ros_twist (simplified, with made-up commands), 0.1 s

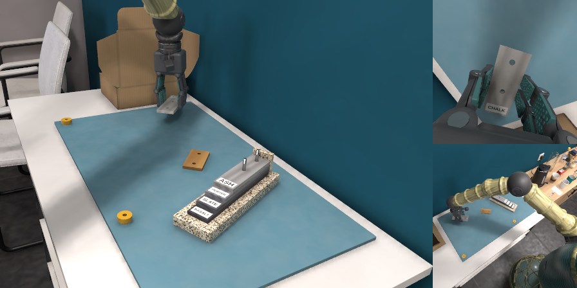R 910 -182 92, 2 -3 -100, -22 98 -3, 49. Base. Camera -57 -766 515, 82 37 -45, 43 -90 5

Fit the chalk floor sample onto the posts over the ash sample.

twist: {linear: {x: -0.109, y: -0.160, z: 0.029}, angular: {x: -0.04, y: 0.03, z: 1.50}}
gripper: {position: 0.038}
cmd_vel: {linear: {x: 0.000, y: 0.000}, angular: {z: 0.00}}
